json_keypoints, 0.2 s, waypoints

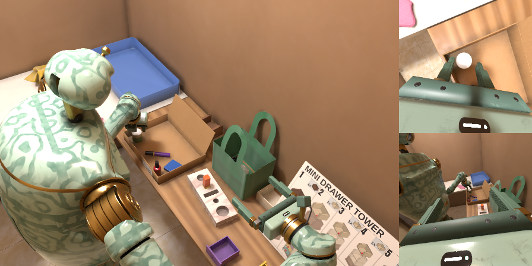R 402 -307 382, -11 99 -7, 99 11 0, 110. L 321 354 79, 21 37 -91, 87 -50 -1, 49. Base. Camera -27 -767 1180, 36 62 -70, 88 -48 2
{"right": {"points": [414.6, -425.8, 390.0, 337.3, -313.6, 381.6, 466.6, -299.8, 382.1]}, "left": {"points": [296.7, 310.1, 187.4, 351.3, 337.1, 78.4, 291.3, 371.5, 78.8]}, "base": [0.0, 0.0, 0.000]}

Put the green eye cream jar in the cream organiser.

{"right": {"points": [414.5, -425.4, 390.2, 337.3, -313.2, 381.8, 466.5, -299.5, 382.2]}, "left": {"points": [296.6, 315.2, 165.9, 351.3, 342.1, 56.8, 291.3, 376.5, 57.2]}}
